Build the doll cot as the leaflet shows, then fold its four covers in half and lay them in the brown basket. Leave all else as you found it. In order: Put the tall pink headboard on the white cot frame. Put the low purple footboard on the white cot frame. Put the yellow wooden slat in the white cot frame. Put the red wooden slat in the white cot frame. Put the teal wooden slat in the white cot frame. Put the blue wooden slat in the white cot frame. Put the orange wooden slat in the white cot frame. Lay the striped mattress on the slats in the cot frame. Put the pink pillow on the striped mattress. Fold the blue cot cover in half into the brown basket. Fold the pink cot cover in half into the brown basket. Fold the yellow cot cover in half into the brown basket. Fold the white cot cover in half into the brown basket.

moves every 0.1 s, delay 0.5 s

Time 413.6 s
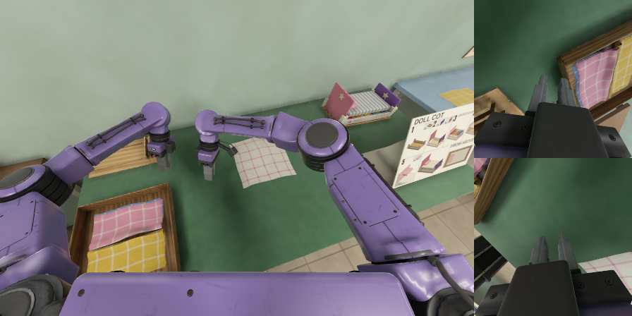C555 R475651328491593464520537591020e546573304 L431651338491593463480462410020e392589287 E500555

R548501524507492500533 L548501511507492500533e520503516
R552501526507492500500 L552501513507492500500e523506516
R552501527507492500500 L552501513507492500500e525506516
R551501526507492500500 L550501513507492500500e526505516
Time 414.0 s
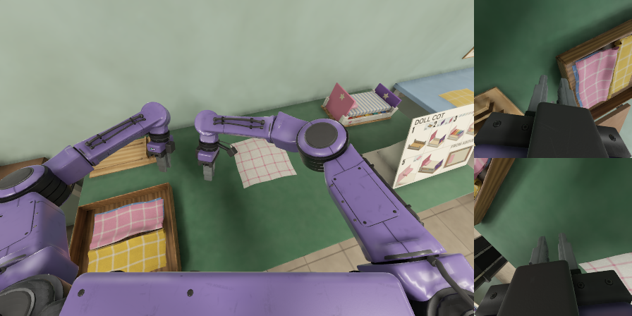C555 R475651328492593464520537591020e546573304 L431651338491593463480462410020e392589287 E500555

R550501526507491500500 L550501513508491500500e526503515
R551501526507491500500 L551501512508491500500e528503515
R551501526507492500500 L552501513508492500500e530502514
R551502526507492500500 L551502513508492500500e531502513
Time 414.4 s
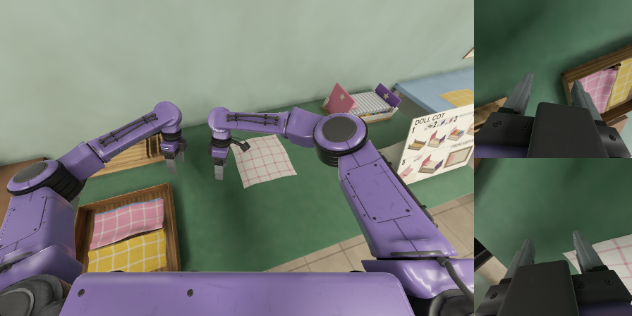C555 R489651335494595470512531594065e556570306 L444651341493595469487468406065e398590291 E500555

R551503526507492500500 L551503513508492500500e535504513
R550504526507492499500 L550504513508492500500
R550504526507492499500e527504494 L550504513507492500500
R551504526507492500500e527507494 L550504513508492500500
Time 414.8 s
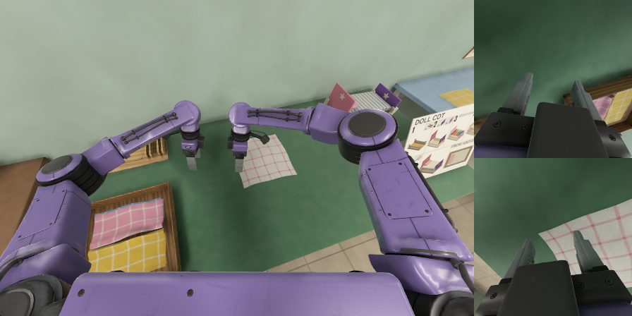C555 R506651344496597477502523597065e568568306 L462651346496597476497476403065e408592297 E500555

R551505526507491500500 L551504513508491500500
R551504526508491500500 L551504512508491499500
R550504526508492500500 L550504512508492499500e544500504
R547503525507493500500 L547504512507493500500e544501499
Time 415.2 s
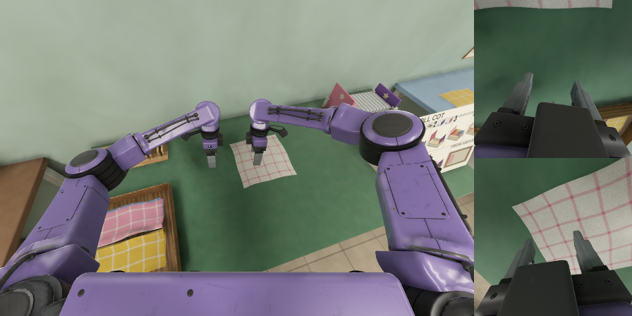C555 R524652353498599485493515599065e579568304 L479653350497599484507485401065e420593301 E500555

R533503518505495500500 L533503508505495500500
R517501509 L517501505503497500500
L504500502
R499499500
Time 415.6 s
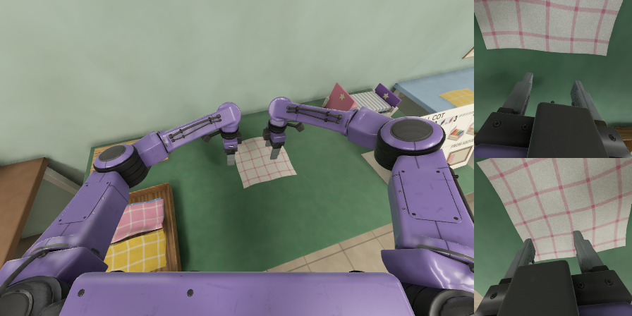C555 R539654361499600492484508598065e588570302 L494654354498600492516492402065e434592304 E500555

hold
L500500500
hold
hold
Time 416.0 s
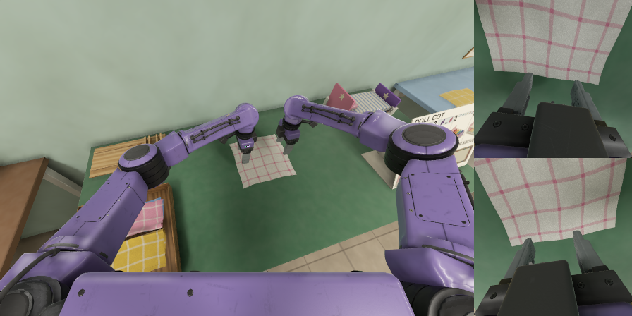C555 R553655369499600499476500597065e592572300 L509655357498600498523499403065e446592304 E500555

R500501500 L500500501
hold
hold
hold
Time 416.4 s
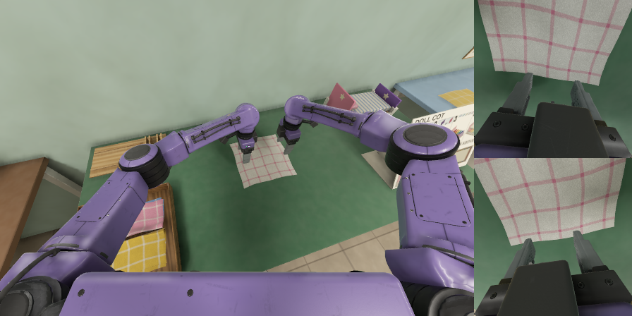C555 R554655369499600500476500597065e593572300 L509655358499600499524500403065e446592304 E500555

hold
hold
R501510501 L501508500501500500500
R502522502500499500500 L502517501
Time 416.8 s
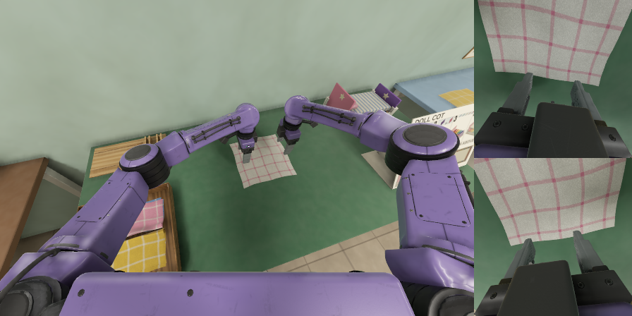C555 R554655369499600500476500597065e593572300 L510655358499600499524499403065e447592304 E500555

R502531502 L503525501501499500500
R501533501 L502526501
R500530501e493519502 L501523500
R500525500e495518501 L500519500
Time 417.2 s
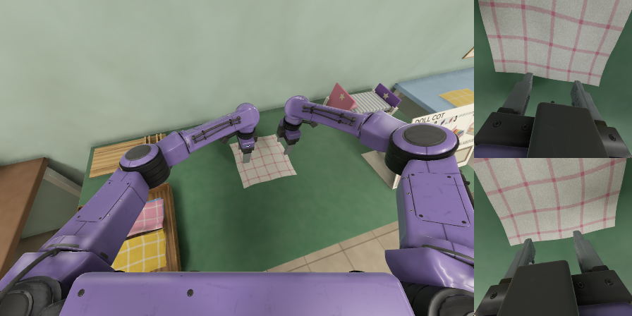C555 R554655369499600500476500597065e593572300 L510655358499600499524500403065e447592304 E500555

R500519499 L499515499
R500513499 L500511499
R500508500 L500507500
R500505500 L501505500
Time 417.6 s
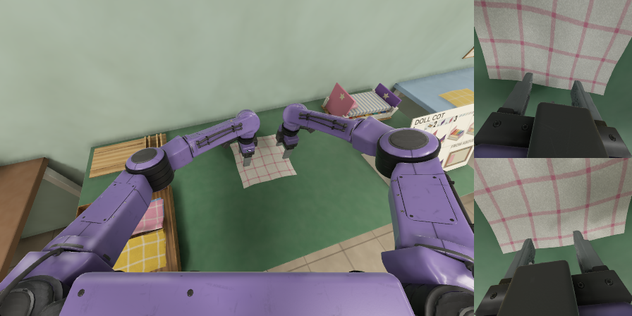C555 R555666369499600500475500597065e590576300 L510663358499600500525500403065e449595303 E500555

hold
hold
hold
hold
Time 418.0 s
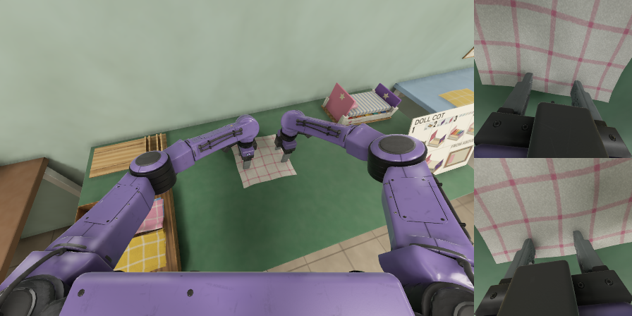C555 R555671369499600500475500597065e589581301 L510668358499600500525501403065e450597302 E500555

hold
hold
L499500501
hold
L499500501
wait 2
R500503500500500500497
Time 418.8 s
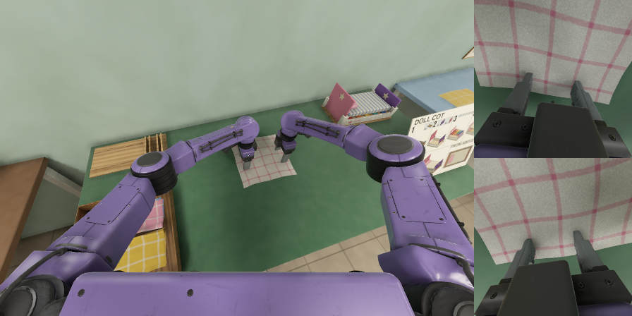C555 R555672370499600500475500597065e589582301 L510669358499600500525501403065e451597302 E500555

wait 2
R500503500500500500497
hold
R500503500500500500497
hold
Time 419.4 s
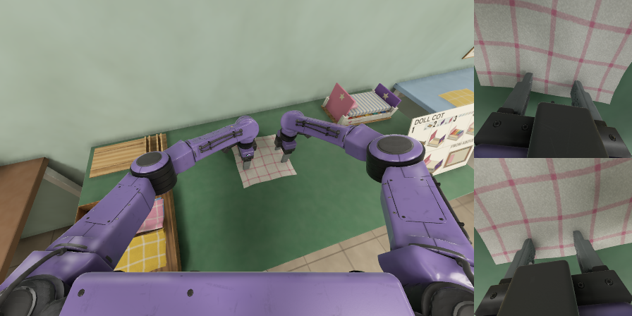C555 R555672370499600500475500597065e589582301 L510669358499600500525501403065e451597302 E500555

R500503500500500501497
hold
R500503500500500500497
hold
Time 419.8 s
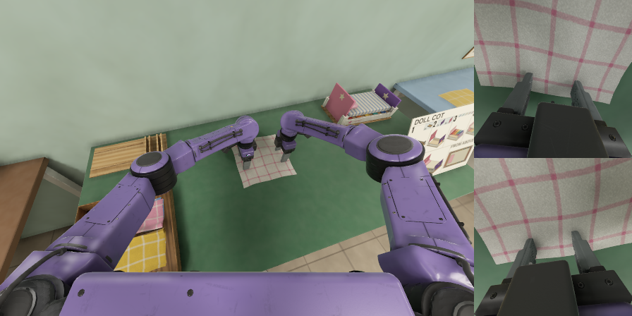C555 R555672370500600500475500597060e588582301 L510669358499600500525501403065e450597303 E500555

R500503500500500500497
hold
R500503500500500501497
hold
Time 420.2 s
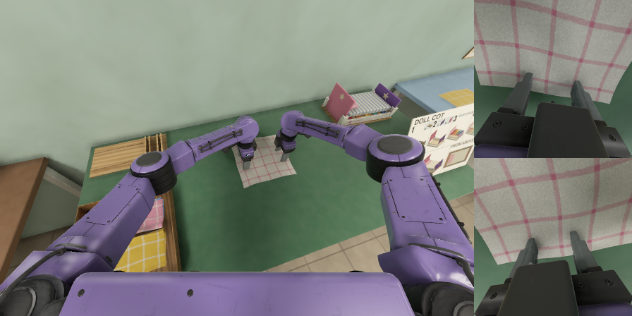C555 R555672370499600500475500597055e589582301 L510669358499600500525501403065e451597303 E500555

R500503500500500500497
hold
R500503500500500500497
hold
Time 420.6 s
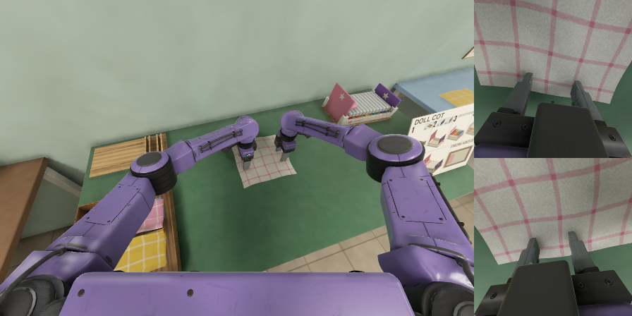C555 R555672370500600500475500597050e588582301 L510669358499600500525501403065e451597302 E500555

R500503500500500500497
hold
R500503500500500500497
hold
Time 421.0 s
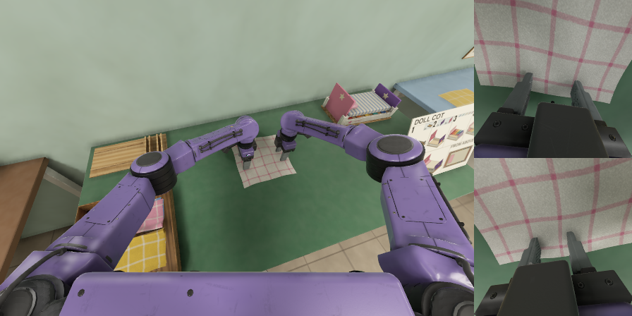C555 R555672370500600500476500597045e588582302 L510669358499600500525501403065e450597303 E500555

R500503500500500501497
hold
R500503500500500500497
hold
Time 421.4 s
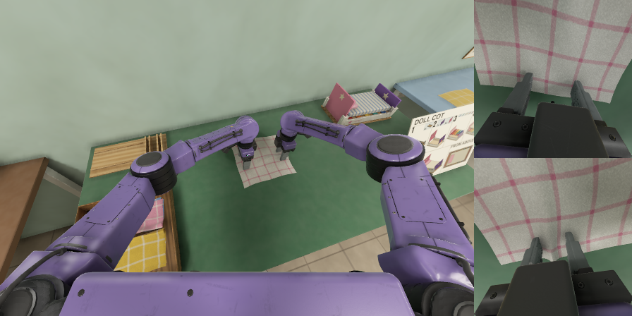C555 R555672370500600500476500597040e588582302 L510669358499600500525501403065e450597303 E500555

R500503500500499500497
hold
R500503500500500501497
hold
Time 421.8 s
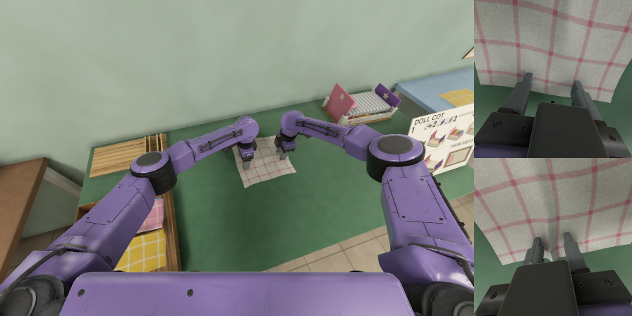C555 R555672370499600500476500597035e589582301 L510669359499600500525501403065e450597303 E500555

R500503500500500500497
hold
R500503501500500500497
hold
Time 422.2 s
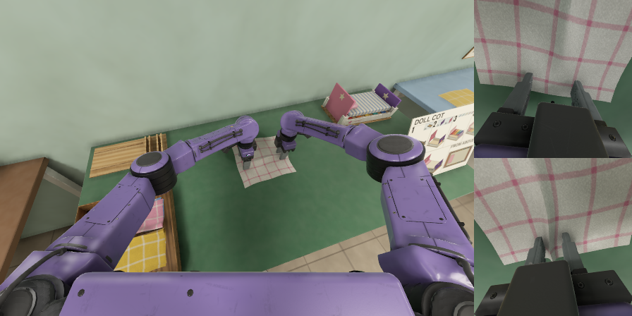C555 R555672370500600500475500597031e589582301 L510669358499600500525501403065e451597303 E500555

R500503500500500500497
hold
R500503500500500500497
hold
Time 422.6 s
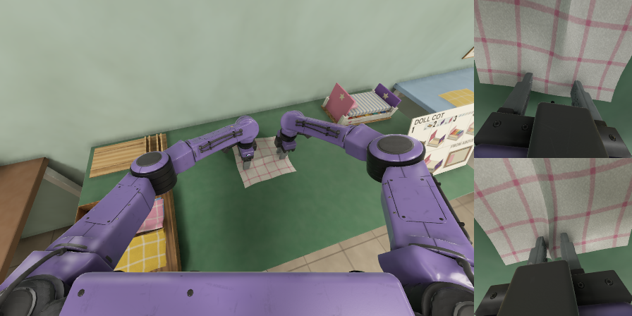C555 R555672370500600500476500597026e589582302 L510669359499600500525501403065e450597303 E500555

R500503500500500501497
hold
R500503500500499500497
hold
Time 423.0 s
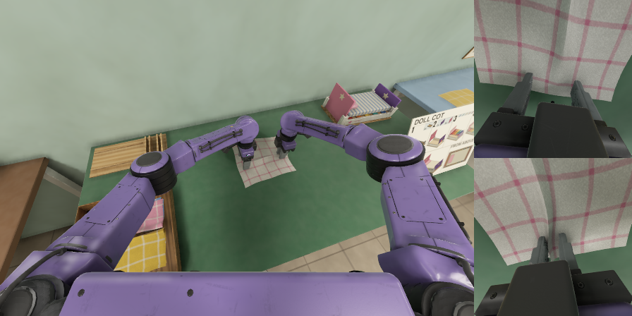C555 R555672370500600500476500597021e588582302 L510669358499600500525501403065e450597303 E500555

R500503501500500500497
hold
R500503500500500501497
hold
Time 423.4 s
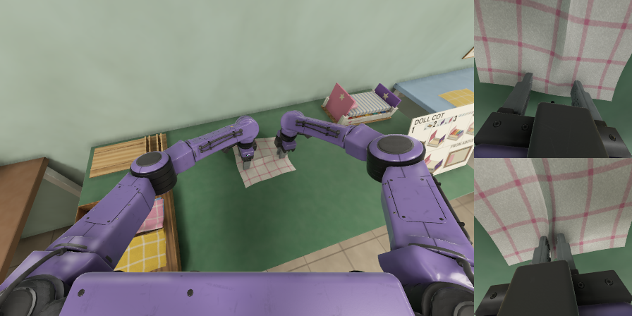C555 R555672370499600500476500597016e589582301 L510669359499600500525501403065e451597303 E500555

R500503501500500500497
hold
hold
hold
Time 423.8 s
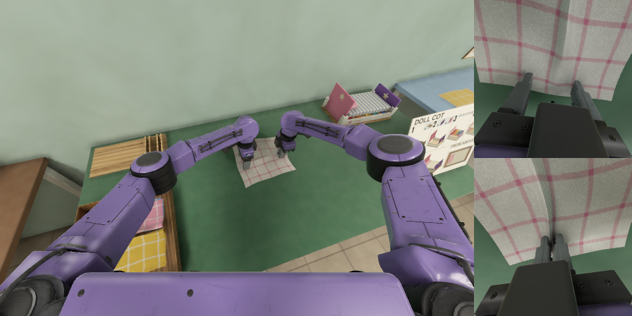C555 R555672370500600500476500597011e589582302 L510669359499600500525501403065e451597303 E500555

hold
L501505499
L501510497
L501512497e501508497
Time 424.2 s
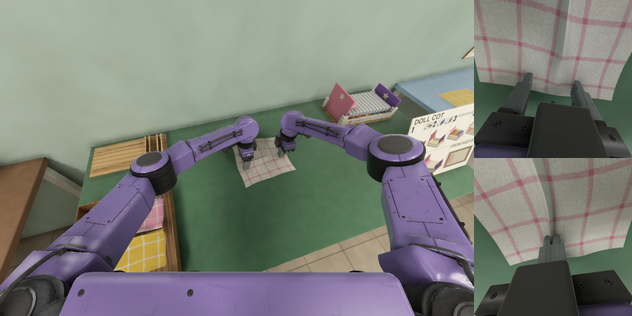C555 R555672370500600500476500597002e589582302 L510669359499600500525501403065e450597303 E500555

L501510499
L500507500
hold
hold
L500503501500500500497
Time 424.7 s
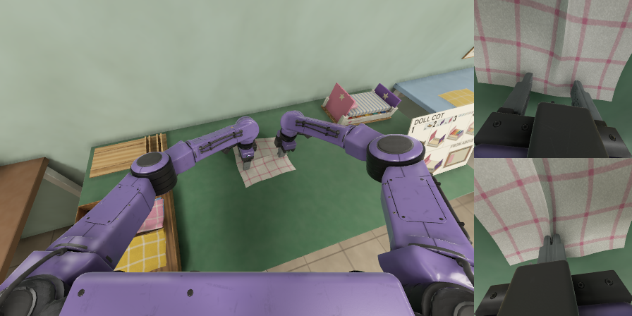C555 R555672370500600500476500597002e588582302 L510670358499600500525501403065e451598303 E500555

hold
L500503502500500500497
hold
L500503502501500500497
